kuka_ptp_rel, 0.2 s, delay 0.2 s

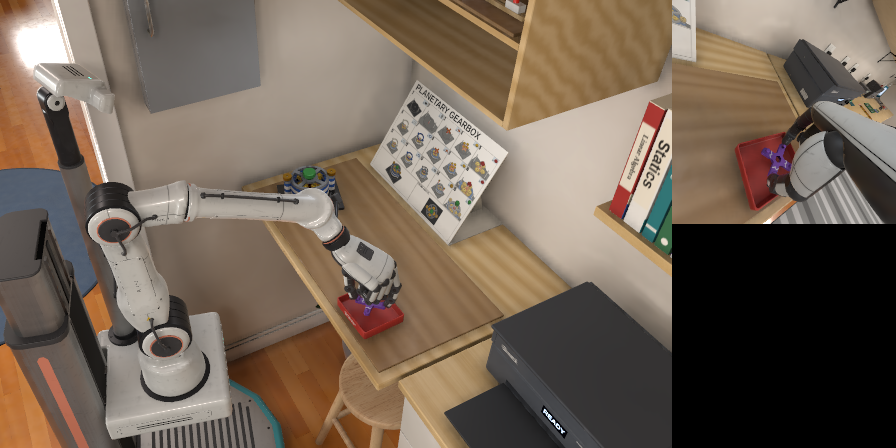R joints -4 -13 120 -44 52 38, 549 -27 66, 0 0 -100, 85 -52 1, 40, tips 21 25 177, 22 109 178, 9 64 89, -15 61 79, -31 60 72. Torso joints 269. Base. Camera 215 -1037 1245, 18 73 -67, 97 -23 1

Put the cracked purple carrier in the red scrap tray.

PTP_REL {A1 -0.11, A2 0.57, A3 1.56, A4 -0.61, A5 -2.09, A6 2.34}
GRIP(24.9)
